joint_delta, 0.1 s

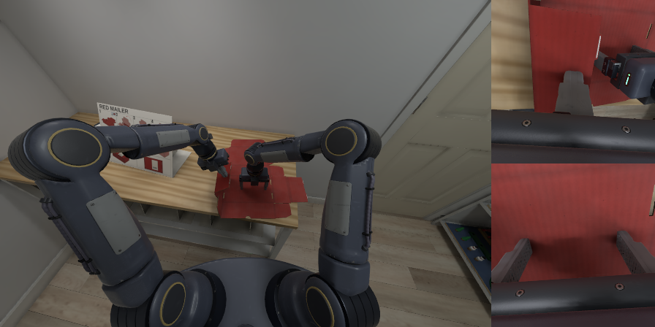R joints -12 50 14 93 -39 52 50, 476 -39 15, 0 0 -100, -1 -100 0, 100. L joints -4 31 8 97 -5 52 14, 477 89 116, 0 -35 -94, -1 -94 35, 0. Torso joints 457. Base. Head 0 49. Camera 50 0 668, 66 0 -75, 0 -100 0

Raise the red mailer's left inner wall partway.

R502508496502496490502501 L496469505472507559502500
